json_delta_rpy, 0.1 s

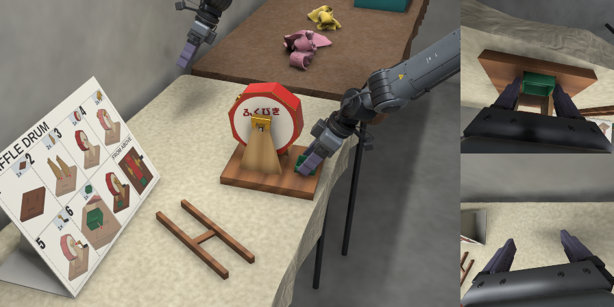R 351 -328 164, 50 -13 -85, -65 -71 -28, 91. L 310 154 43, 31 -42 -85, 81 58 0, 65. Base. Camera 1163 949 814, -51 -67 -54, -79 61 0

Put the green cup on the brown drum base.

{"left": {"position": {"x": -1.4, "y": 2.4, "z": 4.0}}}
